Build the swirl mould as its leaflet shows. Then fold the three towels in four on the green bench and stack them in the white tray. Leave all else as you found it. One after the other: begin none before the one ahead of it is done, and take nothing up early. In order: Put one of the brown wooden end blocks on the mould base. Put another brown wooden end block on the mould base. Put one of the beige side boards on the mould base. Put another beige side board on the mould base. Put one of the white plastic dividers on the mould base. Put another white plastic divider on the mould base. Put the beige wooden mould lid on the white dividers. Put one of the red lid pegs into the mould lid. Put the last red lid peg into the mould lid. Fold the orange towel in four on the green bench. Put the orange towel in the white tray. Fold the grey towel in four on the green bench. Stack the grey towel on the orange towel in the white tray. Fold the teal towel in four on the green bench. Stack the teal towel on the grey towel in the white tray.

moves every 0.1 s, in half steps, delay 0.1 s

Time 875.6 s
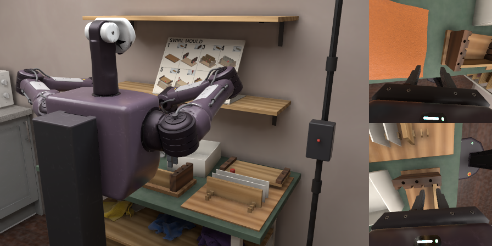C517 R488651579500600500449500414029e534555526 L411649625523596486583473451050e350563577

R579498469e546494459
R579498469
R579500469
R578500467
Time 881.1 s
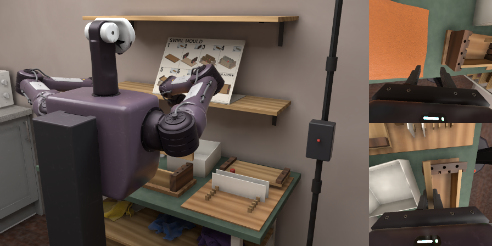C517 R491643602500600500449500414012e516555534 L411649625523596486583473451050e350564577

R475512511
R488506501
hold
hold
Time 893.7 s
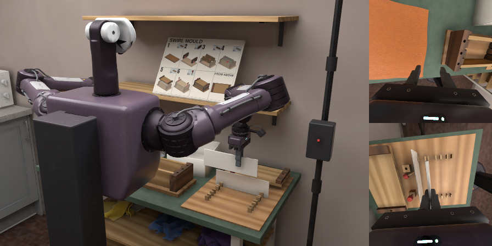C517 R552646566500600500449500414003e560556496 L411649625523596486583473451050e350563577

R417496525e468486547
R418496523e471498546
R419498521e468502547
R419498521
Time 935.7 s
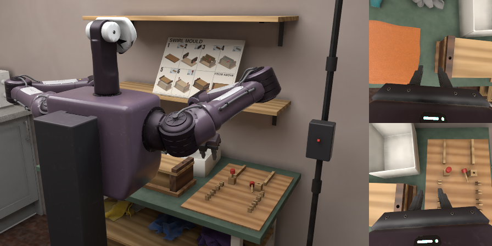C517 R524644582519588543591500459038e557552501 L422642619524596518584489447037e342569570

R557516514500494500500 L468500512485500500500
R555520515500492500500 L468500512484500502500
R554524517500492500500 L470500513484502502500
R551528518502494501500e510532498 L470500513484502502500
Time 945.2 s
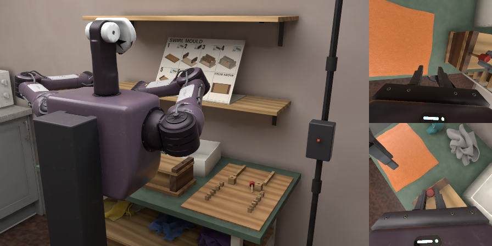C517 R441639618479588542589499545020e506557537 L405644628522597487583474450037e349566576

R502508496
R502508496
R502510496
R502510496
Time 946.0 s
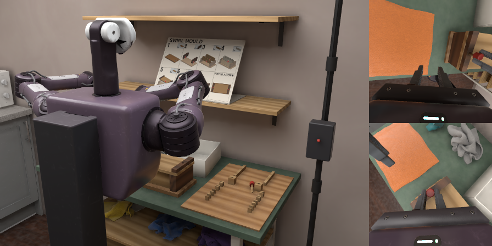C517 R441644618479588542589500545020e506560538 L405644628522597487583474450037e349566576

R500508496
R502508496
R501508498
R502510496
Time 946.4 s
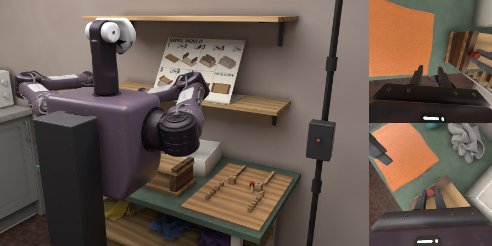C517 R441647618479588542589500545020e506561538 L405644628522597487583474450037e349566576

R500510496
R502508496
R502508496
R502506496
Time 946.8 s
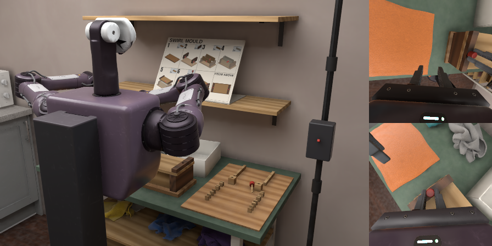C517 R440649618479588542589500545020e506563538 L405644628522597487583474450037e349566576

hold
hold
R501498498500500500500
hold
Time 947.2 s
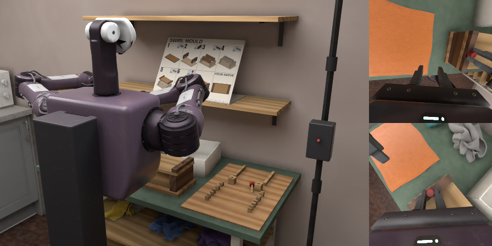C517 R440649618479588543589500545020e506563538 L405643628522597487583474450037e349566576

hold
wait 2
R502498496500500500512
hold
hold
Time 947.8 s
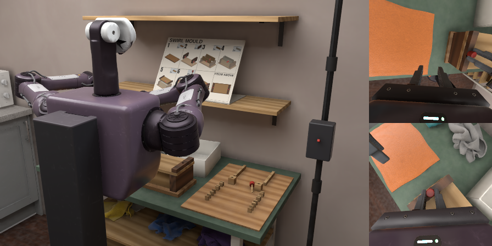C517 R440649618479588542589500545020e506563538 L405644628522597487583474450037e349566576

hold
hold
hold
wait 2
R501482492
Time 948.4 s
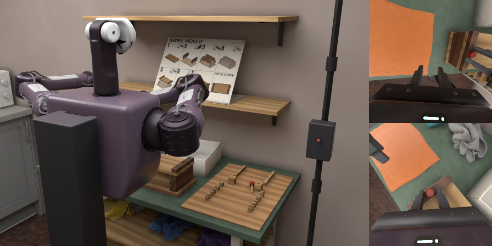C517 R441649618479588542589500545032e506563538 L405644628522597487583474450037e349566576

R507466488498502499500
R529458484498510499500
R551460479498516499500
R570472476496520498500
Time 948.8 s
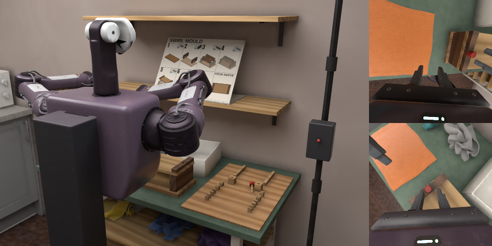C517 R443644616481588542591500542032e509559537 L404644628523597487583474450037e349566576

R578484475496520498500
R582490477496518498500
R582494477496518498500
R581498474496516500500
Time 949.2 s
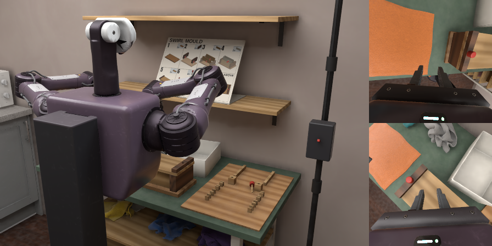C517 R462639611489590543596500526032e520555533 L405644628522597487583474450037e349566576

R579500474496510500500
R582500473496508498500e545490472
R580500472496508498500
R578502471496508500500
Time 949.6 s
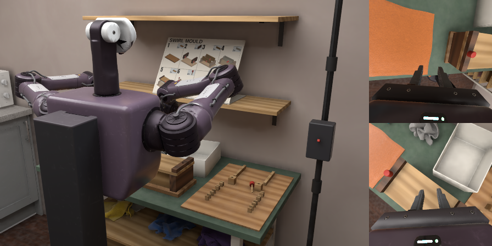C517 R480639606493591541598500518032e533553526 L405644628522597487583474450037e348566576

R579506469496510500500
R579506469496510498500
R578506471496508498500
R578506471496508500500
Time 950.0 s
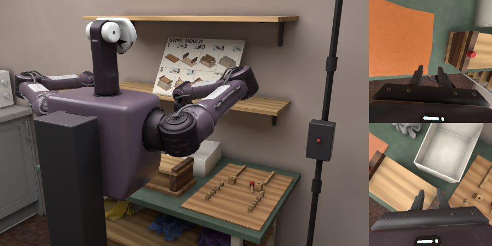C517 R496640601495592539599500512032e543553518 L405644628522597487583474450037e348566576

R578506471496508500497
R580508472496508500500
R580510472496508498497e525500467
R580512472496510498500
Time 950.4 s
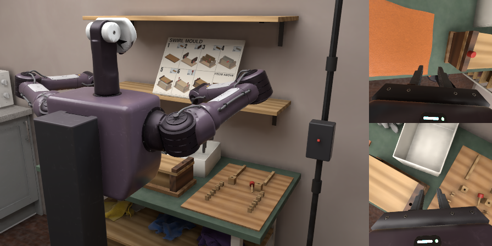C517 R513642595498593536600500506032e552554509 L405644628523597487583474450037e348566576

R577512473496510500500
R579514474496508500500
R580514476496510498500
R579514478496510498500
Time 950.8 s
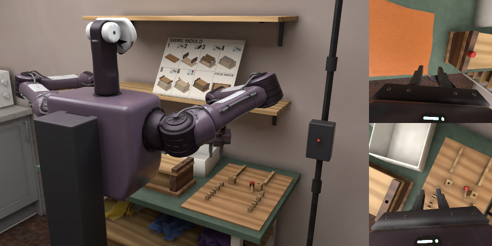C517 R533646589501595533600500498029e558555501 L405644628523597487583474450037e348566576

R579518480496508500500
R577522484493508501500
R578526486491508500500e499508506
R575532489491508500500
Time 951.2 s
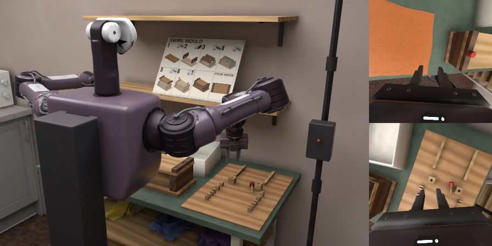C517 R551651586503596528600500491029e561558496 L405643628522597487583474450037e348566576

R571538492489506500500
R565546496488506501500e491538535
R557552503488508501500e486546542
R540558504488506501500e477546553
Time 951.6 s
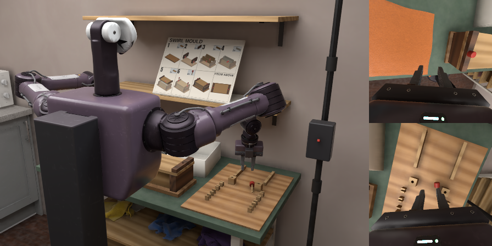C517 R566660585503598519599500486029e560562500 L405644628522597487583474450037e348566576

R524554506488502501500
R511542505491500500500
R504528502494500499500
R501512498
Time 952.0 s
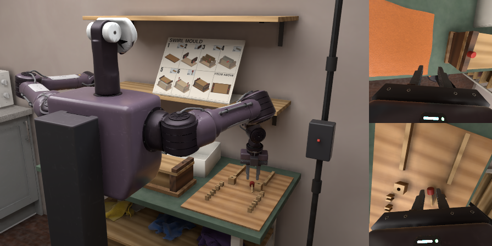C517 R571671587502599511599500484029e555571510 L405644628522597487583474450037e348566576

hold
R502498496
R502498496500500500500
hold
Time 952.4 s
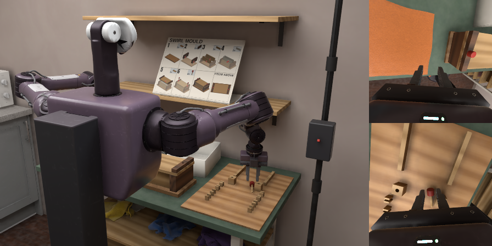C517 R571672587502599510599500484029e554572512 L405643628522597487583474450037e348566576

R499500497
R499504497
R502508496
R502510496
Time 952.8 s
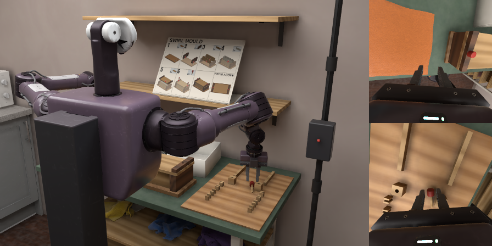C517 R571673587502599510599500484029e554572512 L405644628522597487583474450037e348566576

R499510497
R499510497
R499510497e494520508
R499510497e495526507
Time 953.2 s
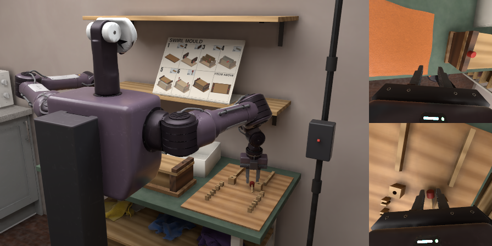C517 R571676587502599510599499484029e553574513 L405644628522597487583474450037e348566576

R500510496e496518509
R502510496
R499510497
R499508497
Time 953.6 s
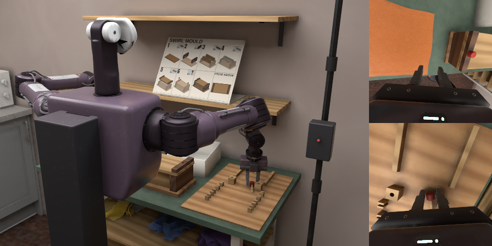C517 R571678587502600510599499484029e553577513 L405644628522597487583474450037e348566576

R500504496
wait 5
R500500496
hold
hold
R500500496500500500471
hold
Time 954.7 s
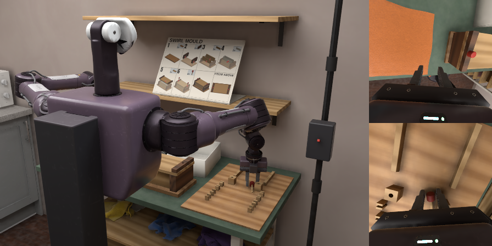C517 R571679587502599510599500484029e553578513 L405644628522597487583474450037e348566576

hold
hold
hold
hold
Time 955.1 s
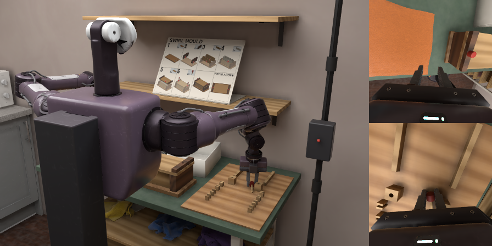C517 R571679587502599510599500484020e553578513 L404644628522597487583474450037e348566576

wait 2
R499484497504500502500
R499464497505498502500
R498446499512494503500
R496436500516492503500
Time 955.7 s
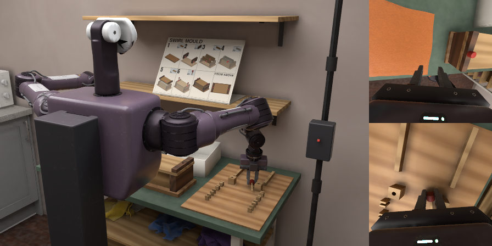C517 R571677588501599511599500484020e555576511 L405644629522597487583474450037e348566576

R487438499522492505500
R478444501525490507500
R471448502525488507500
R467452501525488507500
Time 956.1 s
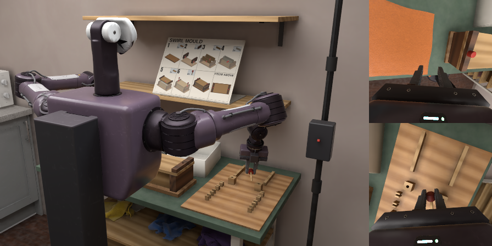C517 R569664588498597525599505491020e563570498 L405644628523597487583474450037e348566576

R463456499525488507500
R461458500528488506500
R456458496528488506500
R452458494525488507500
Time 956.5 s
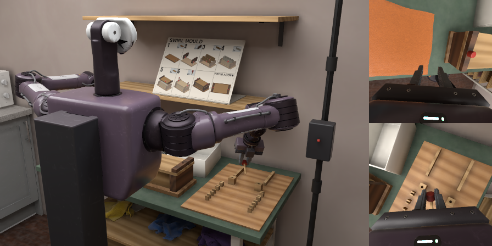C517 R561653589490590543599510502020e568569484 L405644628522597487583474450037e348566576

R449458493525490507500
R443460490527490508500
R439462489526488505500
R437462490526488505500e503506464
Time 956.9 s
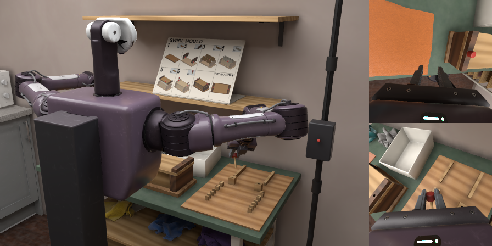C517 R548643588481577561598513514020e570571472 L405644628522597487583474450037e349566576

R437464490527488508500
R437468490527488508500
R437472490526488505500
R438476492526488505500
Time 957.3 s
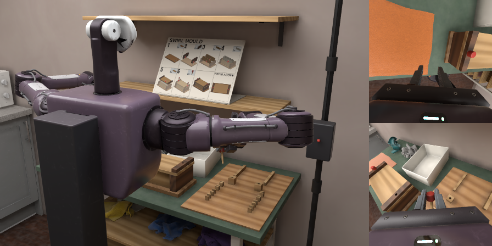C517 R534635586472562573596514525020e571573463 L405644628522597487583474450037e349565576

R440482493527488508500
R441488496527488508500
R444492497526488505500
R446494498526488505500
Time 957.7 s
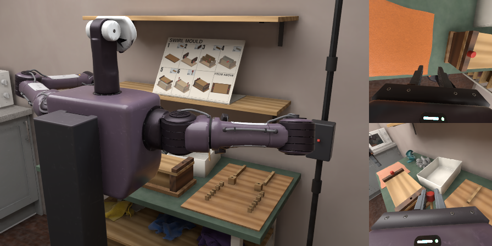C517 R520631585462545581592512536020e570577459 L405644628522597487583474450037e349565576

R447496501528488506500
R447496501528488506500e500522530
R447498501525488507500e500522535
R447500501525490507500e498528540
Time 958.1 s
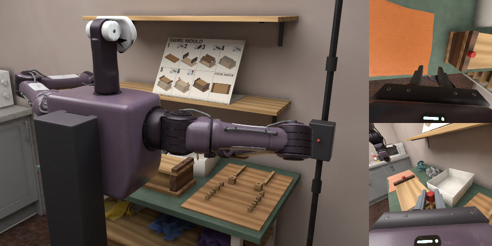C517 R508631585453526585588507547020e570582463 L405644628522597487583474450037e349565576

R454502501524492506500
R460504502520492504500
R469510502514494502500
R480514500508496501500
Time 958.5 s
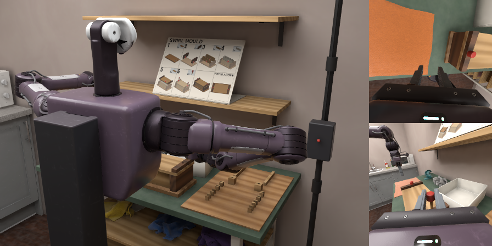C517 R498631586446509584584502554020e570588471 L405644628522597487583474450037e349566576

R490508498
hold
hold
hold
hold
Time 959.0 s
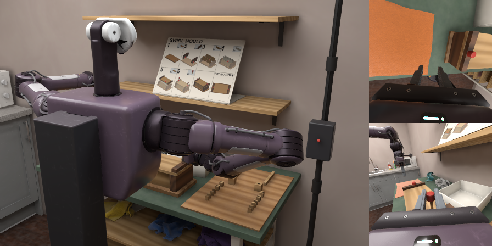C517 R495633587445506583583500555020e569591474 L405644628522597487583474450037e349566576

R503498499
R502498501
hold
hold
hold
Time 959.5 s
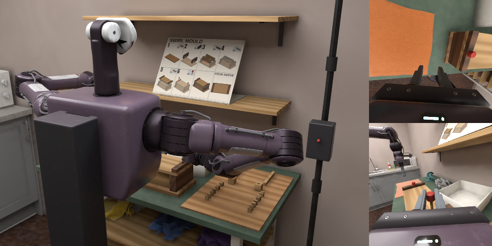C517 R495633587445506583583500555020e569590474 L405644628522597487583474450037e349566576

R502502496
R500506496
R500510496
R499510497
R501508498
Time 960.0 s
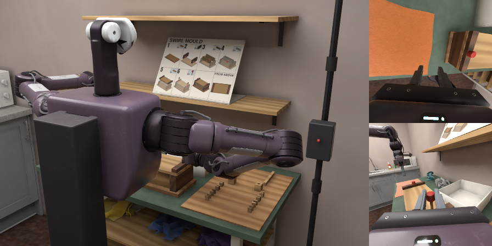C517 R495634587445506583583500555020e569591474 L405644628522597487583474450037e349566576

R502510496
R500510496
R499510497
R501510498
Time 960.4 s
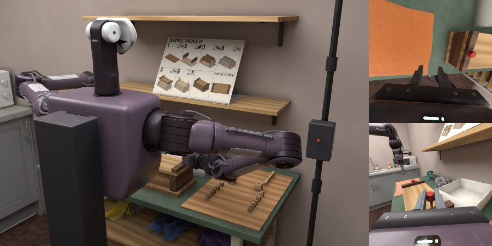C517 R495637587445506583583500555020e568592475 L405644628522597487583474450037e349566576

R501510498
R502510496
R502510496
R501508498
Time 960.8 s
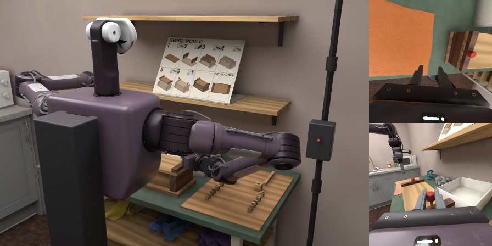C517 R495639587445506583583500555020e568594476 L405644628522597487583474450037e349566576

R501508498
R500510496
R500510496
R501510498
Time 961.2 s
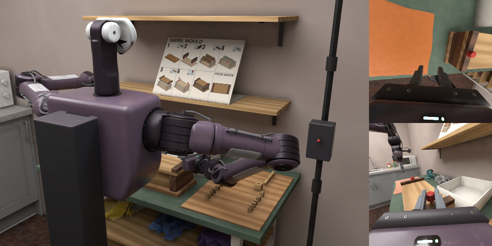C517 R495642587445506583583500555020e568595476 L405644628522597487583474450037e349566576

R501510498
R502510496
R502510496
R501510498
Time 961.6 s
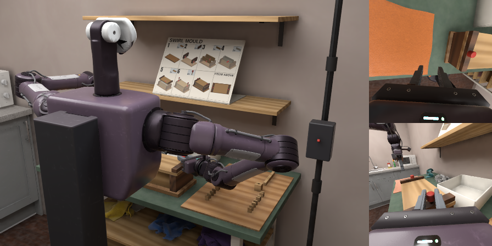C517 R495645587445506583583500555020e567596477 L405644628522597487583474450037e349566576

R501510498
R502510496
R501510498
R501506498
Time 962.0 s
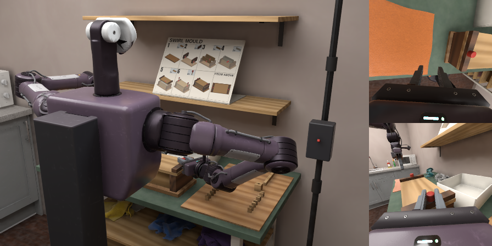C517 R495647587445506583583500555020e567598478 L405644628522597487583474450037e349566576

R502506496
hold
hold
R501498498500500500500
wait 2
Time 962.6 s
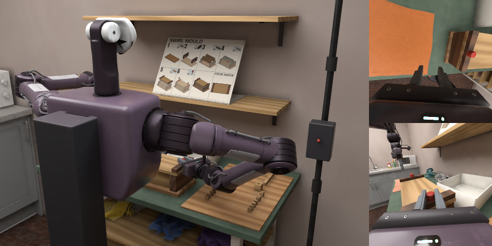C517 R495647587445505583583500555020e566598478 L405644628522597487583474450037e349566576

hold
R501498498500500500514
hold
hold
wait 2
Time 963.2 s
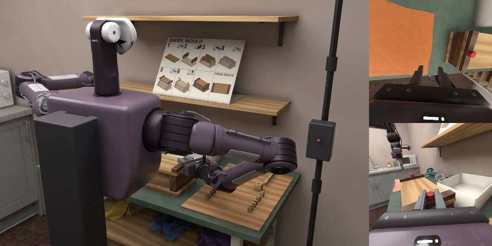C517 R495647587445506583583501555025e567598478 L405644628522597487583474450037e349566576

hold
R500500496
hold
hold
hold
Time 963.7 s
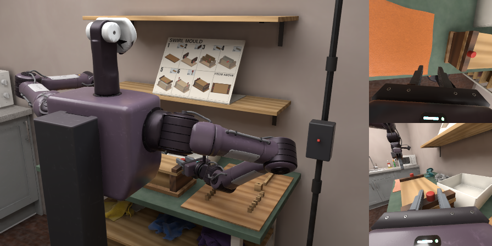C517 R495647587445505583583501555034e567598478 L405644628522597487583474450037e349566576

R504486491 L506496496501492503500
R508472486499500497500 L515494496501484503500
R510464482493498490500 L522490494500478504500
R509462480487496485500 L526488492501472507500
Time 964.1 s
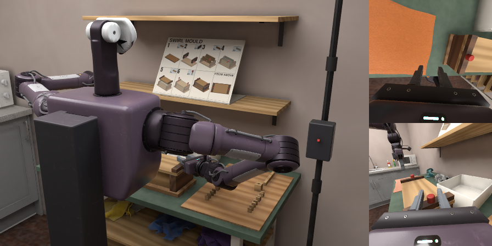C517 R496644586445506583583500555034e567596476 L406643628522597489586475456037e348566576

R506468481480494480500 L527488492502468505500
R505478485477492477500 L527488492502468505500
R506484487477492477500 L527490492499468506500
R507490488477492477500 L527490492499468506500
